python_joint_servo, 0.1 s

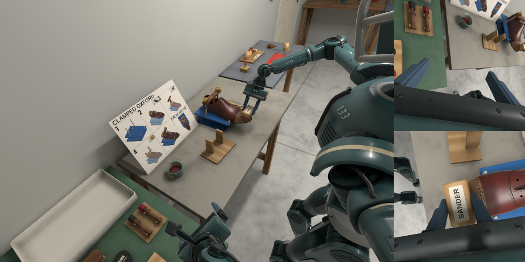R joints 92 60 -110 94 -65 53 -69, 488 -241 970, 9 48 -87, 99 0 10, 43. L joints 54 121 -74 122 -35 38 -38, 332 413 1077, 56 -48 -68, -29 -88 38, 110. Torso joints 469. Base. Camera 151 592 1634, 48 -57 -66, -81 -58 -9
right.servo_j([1.609, 1.039, -1.914, 1.646, -1.133, 0.931, -1.201])
right.gripper.move(0.043)
left.servo_j([0.949, 2.107, -1.298, 2.135, -0.617, 0.655, -0.660])
left.gripper.move(0.110)
torso.move(0.469)
base.move(0.000, 0.000, 0.000)

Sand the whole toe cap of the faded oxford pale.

right.servo_j([1.610, 1.038, -1.914, 1.646, -1.133, 0.935, -1.198])
right.gripper.move(0.033)
left.servo_j([0.948, 2.106, -1.296, 2.135, -0.618, 0.655, -0.658])
